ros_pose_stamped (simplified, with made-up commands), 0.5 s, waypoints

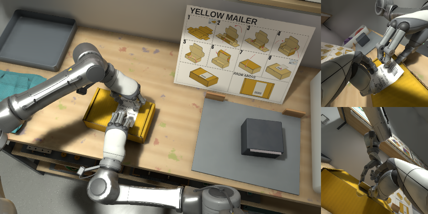R 507 192 97, 82 0 -57, 57 -1 82, 26, tips 15 29 134, 26 71 135, 7 71 136, -11 44 71. L 578 189 81, 1 -1 -100, 6 100 -1, 39, tips 14 -23 133, 26 -78 136, 7 -78 135, -11 -43 71. Base. Camera 166 0 969, 43 8 -90, 22 -98 2
right_pose: {position: {x: 0.5069, y: 0.1916, z: 0.0965}, orientation: {x: 0.629, y: 0.625, z: 0.327, w: 0.326}}
right_gripper: {position: 0.0257}
right_thumb: {thumb_x: 0.0149, thumb_y: 0.0287, thumb_z: 0.1343}
right_index: {index_x: 0.0259, index_y: 0.0707, index_z: 0.1353}
right_middle: {middle_x: 0.0070, middle_y: 0.0706, middle_z: 0.1357}
right_ring: {ring_x: -0.0108, ring_y: 0.0436, ring_z: 0.0710}
left_pose: {position: {x: 0.5779, y: 0.1885, z: 0.0806}, orientation: {x: 0.032, y: 0.999, z: -0.007, w: 0.003}}
left_gripper: {position: 0.0389}
left_thumb: {thumb_x: 0.0141, thumb_y: -0.0229, thumb_z: 0.1334}
left_index: {index_x: 0.0255, index_y: -0.0784, index_z: 0.1357}
left_middle: {middle_x: 0.0071, middle_y: -0.0776, middle_z: 0.1350}
left_ring: {ring_x: -0.0108, ring_y: -0.0435, ring_z: 0.0712}
base: {forward: 0.0000, left: 0.0000, turn_left: 0.000}

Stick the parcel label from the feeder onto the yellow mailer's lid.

right_pose: {position: {x: 0.5045, y: 0.1927, z: 0.0962}, orientation: {x: 0.629, y: 0.626, z: 0.327, w: 0.325}}
right_gripper: {position: 0.0253}
right_thumb: {thumb_x: 0.0148, thumb_y: 0.0288, thumb_z: 0.1341}
right_middle: {middle_x: 0.0070, middle_y: 0.0705, middle_z: 0.1357}
right_ring: {ring_x: -0.0108, ring_y: 0.0436, ring_z: 0.0711}
left_pose: {position: {x: 0.5775, y: 0.1893, z: 0.0726}, orientation: {x: 0.034, y: 0.999, z: -0.007, w: 0.000}}
left_gripper: {position: 0.0178}
left_thumb: {thumb_x: 0.0141, thumb_y: -0.0315, thumb_z: 0.1325}
left_index: {index_x: 0.0255, index_y: -0.0741, index_z: 0.1347}
left_middle: {middle_x: 0.0071, middle_y: -0.0735, middle_z: 0.1341}
left_ring: {ring_x: -0.0108, ring_y: -0.0435, ring_z: 0.0663}
